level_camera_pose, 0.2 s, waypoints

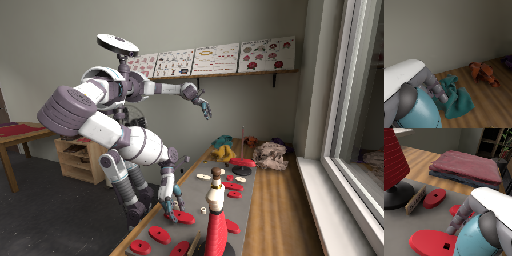R -80 531 632, 35 92 -15, -39 0 -92, 28, tips 21 23 153, 22 90 155, 9 54 80. L 122 255 1353, 36 92 -14, -37 0 -93, 43, tips 22 -14 153, 22 -101 155, 9 -54 93. Base. Camera 1378, -1 25 97, 100 4 0
R480633408535592485461500408028t500500500i500500500m500500500 L530564588536592486463500407043t500500500i500500500m500500500 B500500500

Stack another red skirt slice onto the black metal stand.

R488620416535592484460499408014t501519497i502483497m500502498 B499500500
